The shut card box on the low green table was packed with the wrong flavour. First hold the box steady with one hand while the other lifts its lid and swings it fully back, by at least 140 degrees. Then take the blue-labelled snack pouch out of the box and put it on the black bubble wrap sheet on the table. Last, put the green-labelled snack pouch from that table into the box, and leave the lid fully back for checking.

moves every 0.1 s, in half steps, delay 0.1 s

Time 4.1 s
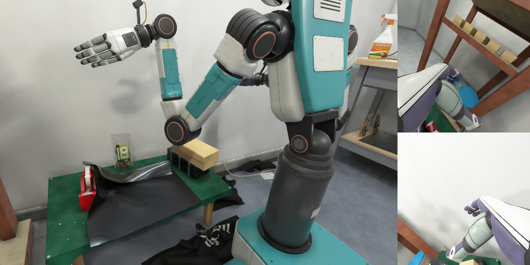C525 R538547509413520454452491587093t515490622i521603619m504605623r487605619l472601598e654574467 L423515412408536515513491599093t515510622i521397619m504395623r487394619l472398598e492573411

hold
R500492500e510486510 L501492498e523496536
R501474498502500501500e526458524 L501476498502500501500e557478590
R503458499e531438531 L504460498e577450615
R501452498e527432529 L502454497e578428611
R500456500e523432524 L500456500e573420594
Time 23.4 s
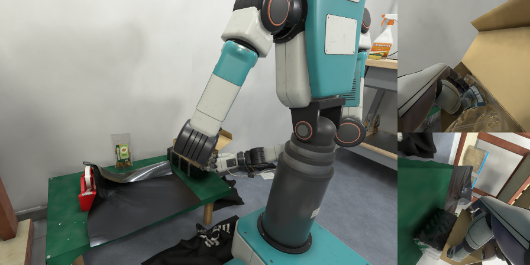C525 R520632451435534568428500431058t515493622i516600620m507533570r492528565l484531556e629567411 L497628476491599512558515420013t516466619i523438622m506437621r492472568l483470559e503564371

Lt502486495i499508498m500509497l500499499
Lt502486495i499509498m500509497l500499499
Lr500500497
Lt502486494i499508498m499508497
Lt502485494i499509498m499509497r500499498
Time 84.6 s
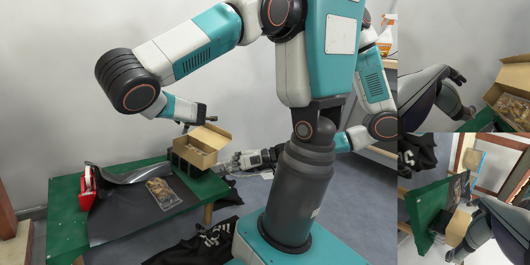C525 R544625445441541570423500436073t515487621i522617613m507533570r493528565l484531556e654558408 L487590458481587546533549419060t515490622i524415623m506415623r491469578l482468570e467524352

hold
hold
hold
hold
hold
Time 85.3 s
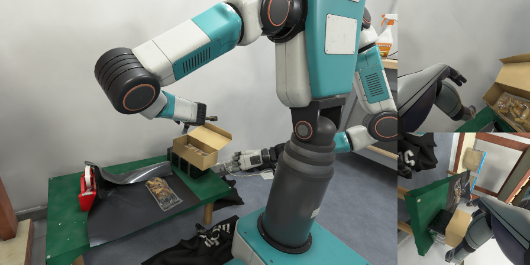C525 R544625445441541570423500436073t515487621i522617613m507533570r493528565l484531556e654558408 L487590458481587546533549419060t515490622i524415623m506415623r491469578l482468570e467524352

done
